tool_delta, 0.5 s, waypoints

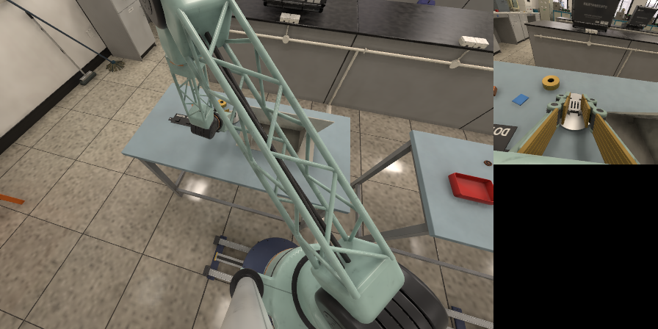R -97 760 755, 23 56 79, 96 0 -28, 29. Base. Camera 1629, 0 88 48, 100 0 0

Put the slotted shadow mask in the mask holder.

R502499499500500500510
